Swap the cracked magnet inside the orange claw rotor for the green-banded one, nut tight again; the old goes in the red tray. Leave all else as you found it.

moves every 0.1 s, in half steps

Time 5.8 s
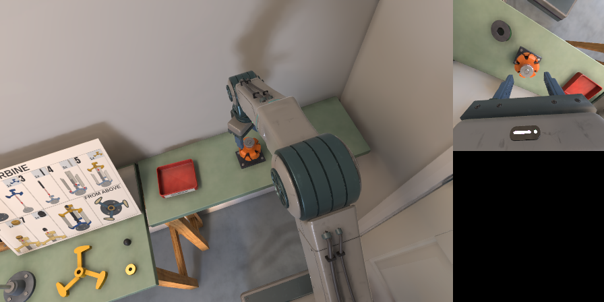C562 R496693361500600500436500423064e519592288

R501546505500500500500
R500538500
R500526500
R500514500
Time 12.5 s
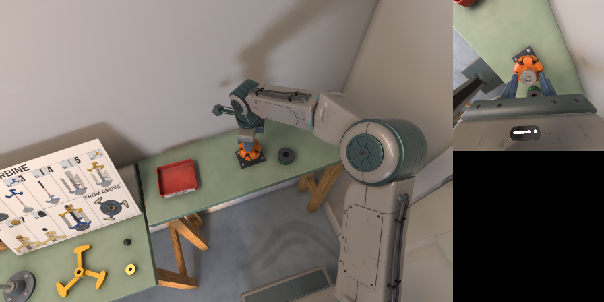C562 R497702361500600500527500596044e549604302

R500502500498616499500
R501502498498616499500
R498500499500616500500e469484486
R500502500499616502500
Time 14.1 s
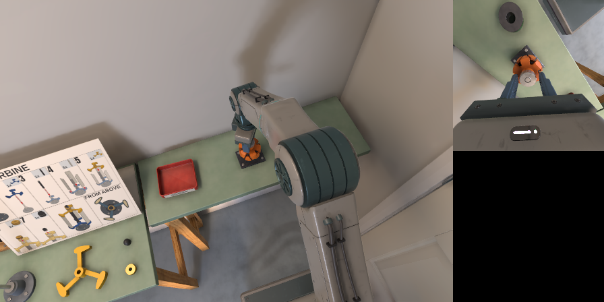C562 R497703361500600500461500408044e521596292

R500500500500558500500
R499500502500530500460
R500500500500512500460
R500500500500500500460
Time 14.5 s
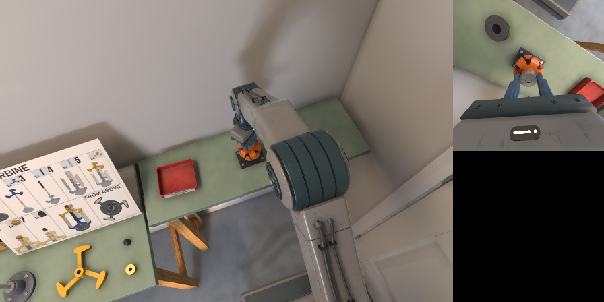C562 R497703362500600500437500423034e518596291

R499500497500466500490
R499498497500430500490
R499498497500402500490
R499498497500388500500e539502513
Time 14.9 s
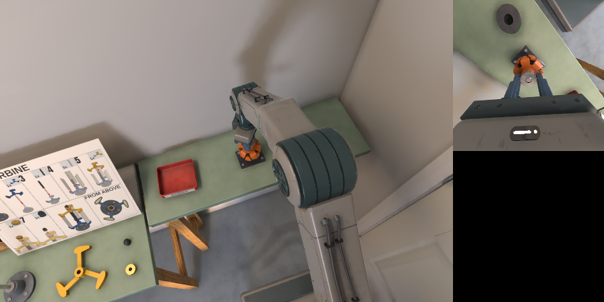C562 R497703361500600500472500404034e521596292

R498498499500382500500
R498498499502380501500
R498498499502380501500
R498496499502382501500
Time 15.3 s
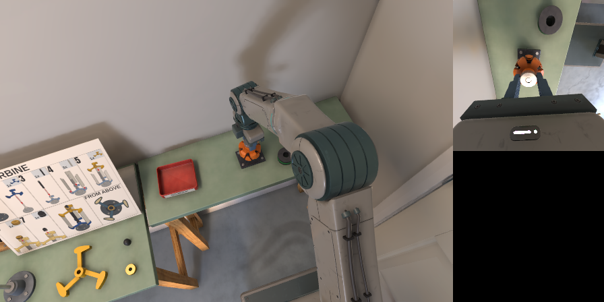C562 R497703361500600500553500415034e528597295

R498496499502384501500e540506511
R498496499502384501500
R500496500502382501500
R500496500502382501500
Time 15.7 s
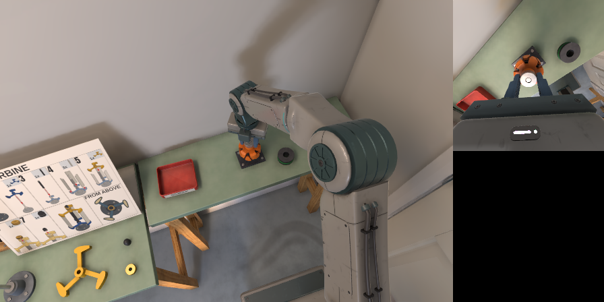C562 R497703361501600499598499481034e535598297

R500496500502384501500
R498496499502384501500e541514512
R498494499502382501500
R500494500502382501500
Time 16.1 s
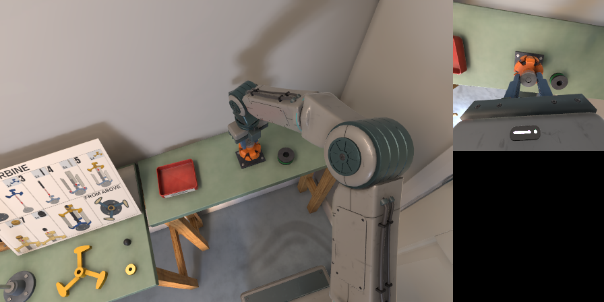C562 R497703361501600500580500560034e543601300

R500494500502384501500
R500494500502384501500
R500494500502384501500e539522513
R500494500502384501500
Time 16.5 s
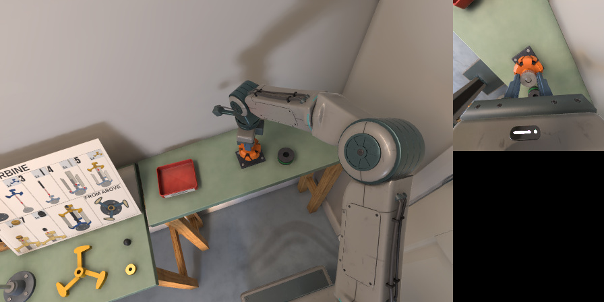C562 R497703361500600500510500599034e550605303

R500492500502384501500
R500492500502382501500
R500492500502382501500e532528512
R500492500504384500500e532528512
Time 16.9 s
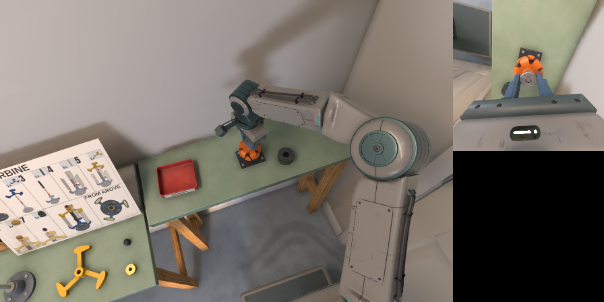C562 R497703361500600499433501574034e556611305

R500492500503394502500
R502492501502410501500
R502492501502446501500
R502492501502478501500
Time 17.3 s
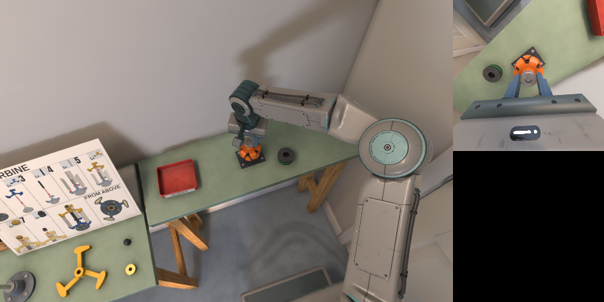C562 R497703361500600499402500522034e560615307

hold
hold
R501498498500500500500
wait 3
R500500500500500500500
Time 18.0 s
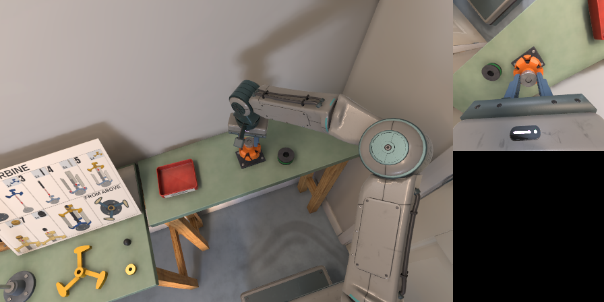C562 R497703361500600499402500519034e560616307

hold
hold
hold
R500498500500500500510
R502496501502504501500
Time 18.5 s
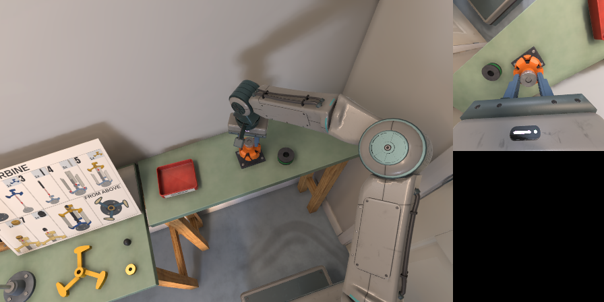C562 R497703361500600499402500519044e560616307

R502494501502512501500
R500496500502536501500
R498498499499564502500
R498500499497592501500
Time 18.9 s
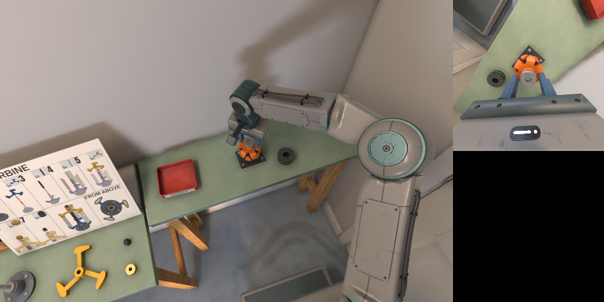C562 R497703361499600500413499550044e559613306

R500500500497608501500e477476489
R500500500498614499500
R501500498500616500500
R498500499499616502500
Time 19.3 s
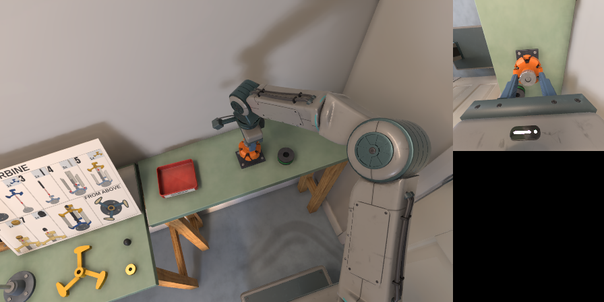C562 R497703361500600500476499597044e553607304

R501500498499616502500e474478489
R500500500497616501500
R500500500497616501500
R498500499497616501500
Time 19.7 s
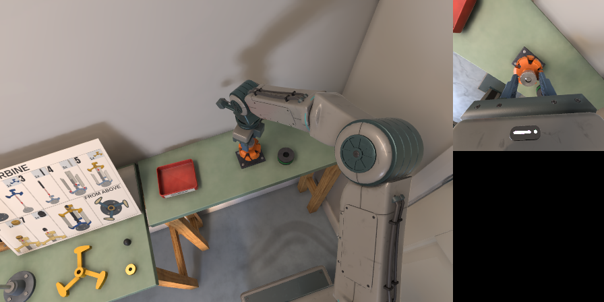C562 R497703361499600500555500583044e547603301

R500500500498616499500
R500500500498616499500e469486486
R500500500500614500500
R501500498499614502500
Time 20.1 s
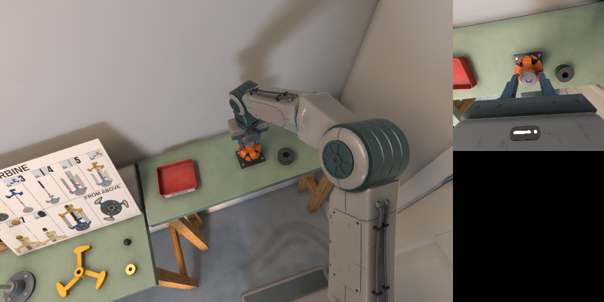C562 R497703361500600500599500516044e540600298

R501500498499616502500
R500500500497616501500
R500500500498616499500
R500500500498616499500e469492489
